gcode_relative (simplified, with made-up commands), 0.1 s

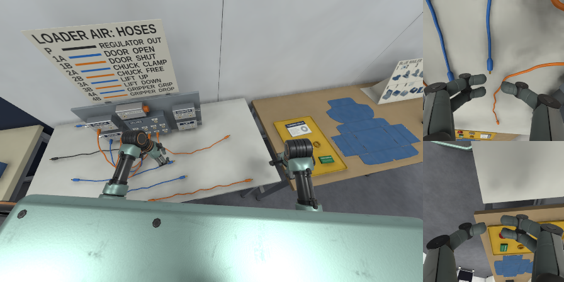R 371 -340 122, 6 -24 -97, 98 21 0, 22, tips 0 -20 129, 12 19 130, -12 19 130. L 419 271 75, 10 -25 -96, 92 38 0, 22, tips 0 20 129, 12 -19 131, -12 -19 131. Base. Camera 119 4 787, 50 3 -86, 6 -100 0

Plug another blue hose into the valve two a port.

T1 G91 G1 X0.0 Y0.0 Z0.0 A0.0 B0.0 C0.0 S22.1
T2 G91 G1 X-0.9 Y-1.1 Z-4.0 A0.0 B0.0 C0.0 S22.1
